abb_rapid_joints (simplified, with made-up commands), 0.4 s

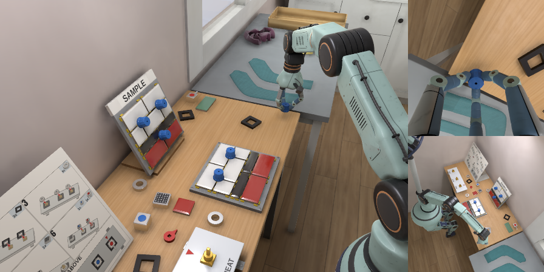R joints 60 51 57 10 67 -66, 308 -568 53, 0 0 -100, 100 3 0, 23, tips 0 -19 146, 17 10 146, -18 10 146. Torso joints 172. Base. Camera 174 550 732, 31 -73 -61, -92 -39 -1
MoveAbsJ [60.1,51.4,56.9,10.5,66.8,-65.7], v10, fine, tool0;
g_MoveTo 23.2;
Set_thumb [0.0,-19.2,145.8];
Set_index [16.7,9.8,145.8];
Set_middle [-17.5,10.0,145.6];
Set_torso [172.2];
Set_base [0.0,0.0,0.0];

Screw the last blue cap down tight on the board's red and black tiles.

MoveAbsJ [57.2,39.8,74.0,11.0,61.1,-86.2], v200, fine, tool0;
g_MoveTo 8.4;
Set_thumb [0.0,-7.5,139.9];
Set_index [0.9,0.6,137.1];
Set_middle [-2.6,1.9,137.9];
